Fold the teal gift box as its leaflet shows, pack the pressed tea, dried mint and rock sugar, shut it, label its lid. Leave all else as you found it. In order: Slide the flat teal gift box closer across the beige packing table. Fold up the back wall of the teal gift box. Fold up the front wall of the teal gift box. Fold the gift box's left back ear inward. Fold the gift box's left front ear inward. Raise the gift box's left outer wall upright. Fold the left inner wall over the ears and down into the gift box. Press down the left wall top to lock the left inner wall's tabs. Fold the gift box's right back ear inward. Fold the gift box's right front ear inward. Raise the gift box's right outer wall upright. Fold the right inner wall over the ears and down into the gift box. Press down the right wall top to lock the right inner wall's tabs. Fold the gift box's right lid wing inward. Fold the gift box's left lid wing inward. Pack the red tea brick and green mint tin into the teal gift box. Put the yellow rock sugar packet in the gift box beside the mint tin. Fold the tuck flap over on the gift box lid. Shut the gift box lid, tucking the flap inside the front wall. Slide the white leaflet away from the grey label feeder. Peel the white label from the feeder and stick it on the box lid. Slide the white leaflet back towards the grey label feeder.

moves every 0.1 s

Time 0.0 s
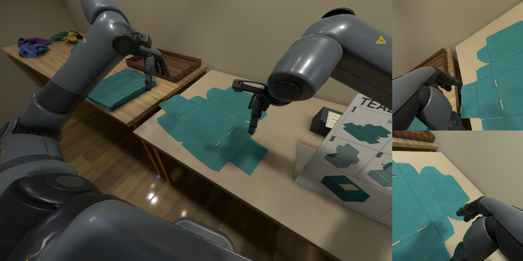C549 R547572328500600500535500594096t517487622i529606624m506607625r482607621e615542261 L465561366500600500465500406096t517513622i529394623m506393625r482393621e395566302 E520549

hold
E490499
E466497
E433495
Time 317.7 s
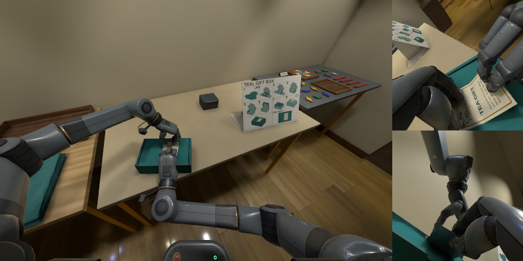C545 R470622336498550586499414550000t517539623i524550624m506551624r487547621e560618269 L469626353487599497403486481022t517472624i525434625m506434625r486434621e394564289 E500545

R500500499 L499490494
L500495491i500499500
L500504493i500501500
L500511497
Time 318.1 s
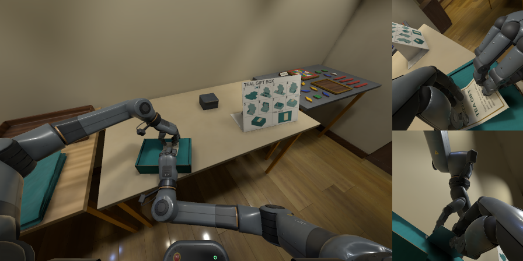C545 R470622336498550586499414550000t517539623i524550624m506551624r487547621e560619269 L468624351486599497403486481023t517472624i525433625m506433625r486434621e392563288 E500545

L500514500
L500513500
L498511500
hold
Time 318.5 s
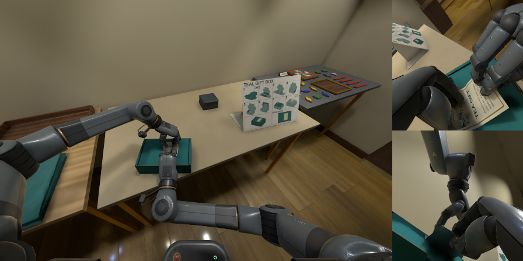C545 R470622336498550586499414550000t517539623i524550624m506551624r487547621e560619270 L469627351488599498403488481019t517472624i525437623m506436624r486434621e392565288 E500545

Li500495502
Lm500496502
Rt503514495i499492496m500496498 Li501494502
Rt501505499i500497499m500499499 L497512500i501493502m500495502
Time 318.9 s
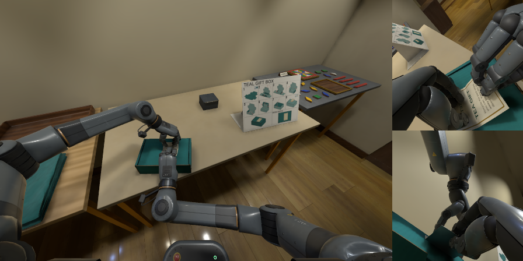C545 R470622336498550586499414550000t517539623i524551624m506551625r487547621e560619270 L469627351488599498403488481019t517472624i525438624m506436624r486434621e392565288 E500545

R499499501499500500500t500499500i500501500m500501500r500501500 L497513500i501492502
R499498504493500500500t500499500i500501500m500501500r500502500 L496514500i501491502m500494502
R500498508485500500500t500498500i500502500m500502500r500503500e498501498
R500500509481500499500t500498500i500503500m500503500r500503500e496501497 Li501490503m500493503
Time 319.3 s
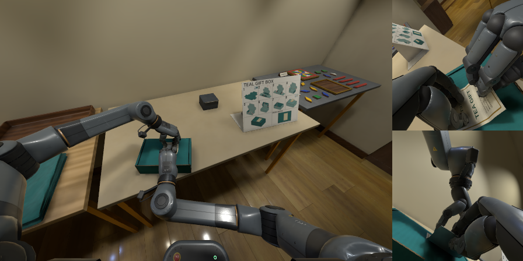C545 R470622338498562579499421562000t517537624i524552624m506553625r487549621e560619270 L469627352488599498403488481019t517472624i525437623m506436624r486434621e392565288 E500545

R500502508481500499500t500494500i501507500m500508500r499507500e494502495 Li501489503m500493503
R500503506481500499500t500490500i501510500m500509500r499514501e492503495 Li501489503m500492503
R500503505481500499500t500490499r499511500 Li501488503
R500502503481500499500t499492499r499507500 Li501488503m500492503
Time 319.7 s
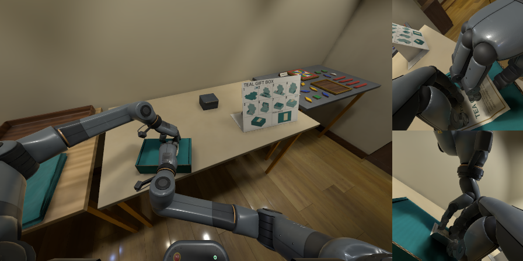C545 R470623338499581558498442581018t517527623i525562624m506562624r486562621e556620268 L469627352488599498403488481020t517472624i525437624m506435624r486434621e392565288 E500545

R500502501481500499500 Li501487503
R500500497483500500500t499497500 Lm500492503
R500499493486500500500t499498501 Li501486503
R500497490490500500500
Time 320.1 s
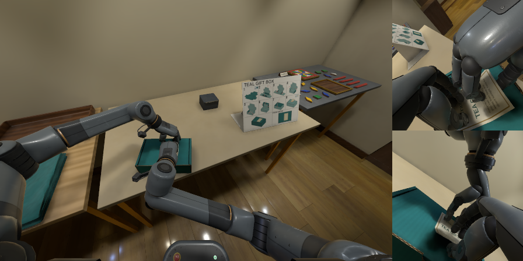C545 R470625336499592538498462592017t518529623i525563624m506563625r486563621e551621265 L469627351489599498403488481020t517472624i525437624m506435624r486434621e392565288 E500545

R500495488494500500500 Li501485503m500491503
R500495491497500500500t499498500 Li501484503
Rt500504500
Rt500505500 Li501485502
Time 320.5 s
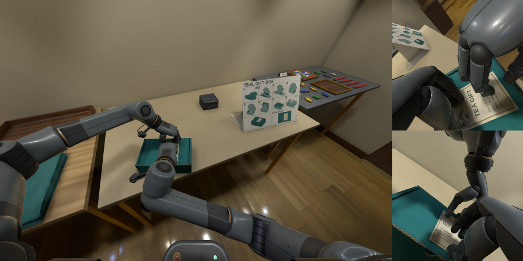C545 R470623333499594535497465594018t517528623i525563624m506563625r486563621e550621264 L469627352488599498403488481021t517472624i525436625m506433625r486434621e392565288 E500545

Li501484502
hold
hold
R500502504 Li502483502
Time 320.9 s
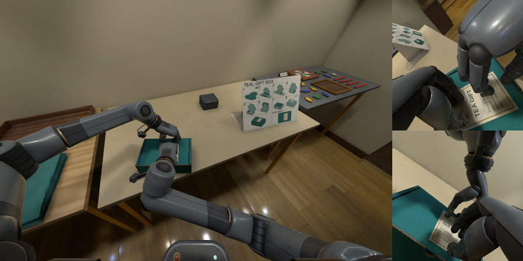C545 R470623333499594535497465594016t517530624i525563624m506563625r486563621e550621264 L469627352488599498403488481021t517472624i525435625m506433624r486434621e392565288 E500545

R500503505 Lm500493503
R501503505
hold
Li502482502m500494503
hold
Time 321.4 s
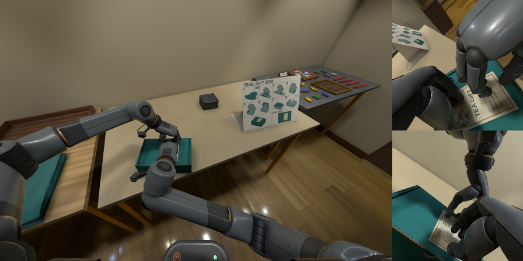C545 R470624334499594535498465594016t517530623i525563624m506563625r486563621e550621264 L469627352488599498403488481022t517472624i525435624m506433624r486434621e392565288 E500545

R500501502500500500500t500498500i500502500m500502500r500502500 L499514500
R500497497505500500500 L499507500
R502493492512499501500t500498500i500503500m500503500r500503500e514501500 L499499500
R516491491513494501500t500495500i501506500m500506500r499506500e537501498 L500494499
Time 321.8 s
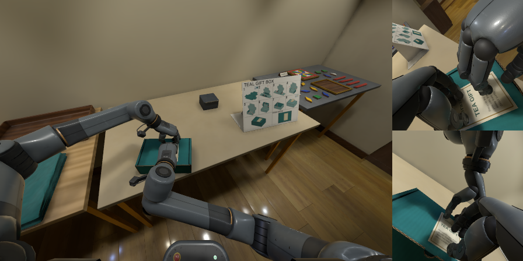C545 R470623332499592540497460592019t517529623i525565624m506564625r486565621e553621264 L469626351488599498403488481025t517472624i526429625m506432626r486434621e392564288 E500545

R533491492511488502500t500495500e559499494 L501491497i501492501m500497501
R543490493509485502500e571493490 L502491488i499507500m500502499
R544489495507485501500 L502495479i499514499m500505498
R545486502501487499500t500496500i500503500m500503500r500503500 L500499476i499514498m500505498
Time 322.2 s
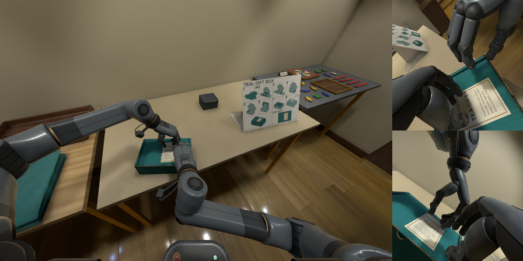C545 R486617329487584553481445581029t517524623i526570624m506570625r485570621e579619259 L469623346486599497403486481028t517472624i526426626m506430626r486434621e389562285 E500545

R545484510495490497500m500503500e552475498 L499502478
R547482517490493496500e545470505 L499507485m500502499
R549481520487495495500e540467509 L500512493
R551481520486495494500e538463509 L501512499i500501500
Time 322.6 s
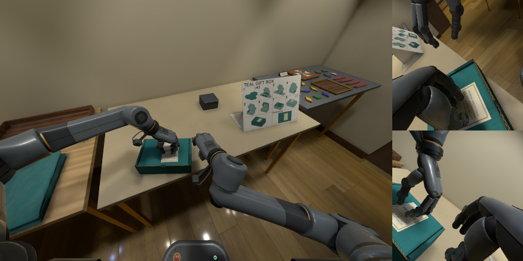C545 R506610335485590541469457585036t517520623i526573624m506573625r485573621e600606260 L469625339487599497403486481022t517472624i525433625m506434625r486434621e387561282 E500545

R550481520486495493500e536459508 L501510500
R547481521486496494500 L500506500
R545481524487497495500 L498504500
R542481528488497495500 L498497499i500498501
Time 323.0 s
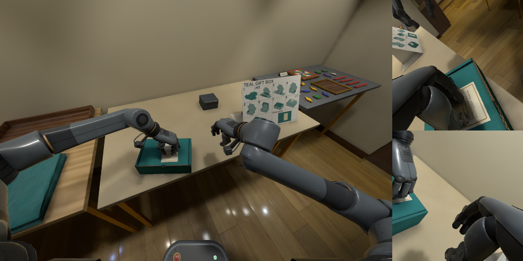C545 R527601343491597522460476589036t517520624i526573624m506573625r485573621e613589263 L469627340487599497403487481021t517472624i525435624m506434624r486434621e387562282 E500545

R539481532489498495500 L499489498
R536479536491500496500 L500489494i500499500
R534478538492501497500 L500495489
R533478540493501497500 L500504491
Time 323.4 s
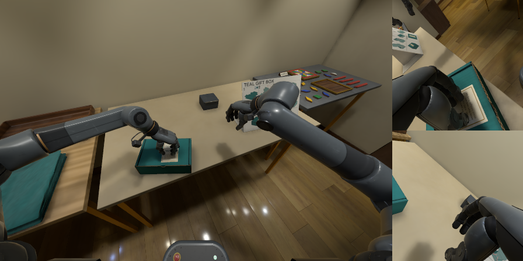C545 R543592357496600508458491590036t517520624i526573624m506573625r485573621e615577271 L469624336486599497403486481022t517472624i525434625m506434624r486434621e386560280 E500545

R532479541494501497500 L500511497
R533480543494501497500 L500512500i500501500
R532480543493501496500 L500509500
R532479542493501496500
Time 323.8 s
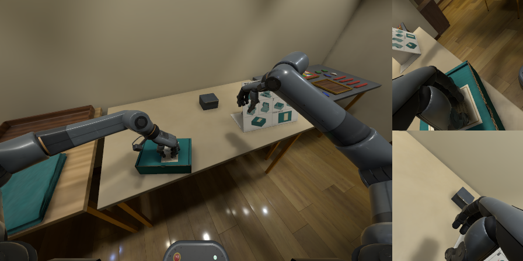C545 R558583375500600498459502591036t517520624i526573624m506573625r485573621e610569283 L469627336487599497403487481021t517472624i525435624m506434624r486434621e386562280 E500545

R532478542494501497500 L498503500i500498500
R533479542494501497500 L498494500
R532480541495501496500 L496482501
R520486526497501497500 L482477504
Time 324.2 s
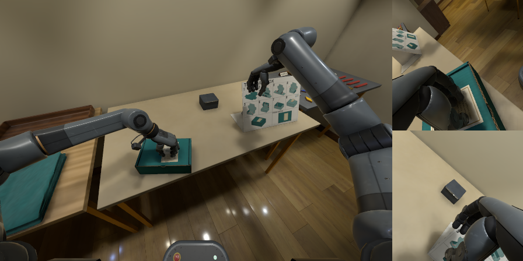C545 R572573392504599488460513591036t517520624i526573624m506573625r485573621e599558296 L468624336487599497403486481022t517472624i525434624m506434624r486434621e385560279 E500545

R508495509 L463481507
L453485509
R500500499 L451486510t499503500i500498500m500497500r500498500
L450488512500499498500t499509500i501493500m500492500r499492500
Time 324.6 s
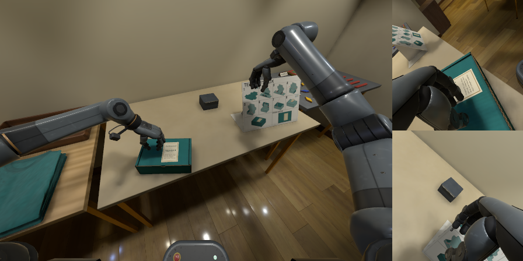C545 R574572394505599487460514591036t517520624i526573624m506573625r485573621e597556299 L451617340487599497403487481023t517473624i525433624m506433624r486433621e380555272 E500545

L451489513500499497500t500514500i501488500m500487500r499488500
L450490513501499496500i501489500m500489500r499489500
L450490514502499494500
L450491514501498493500
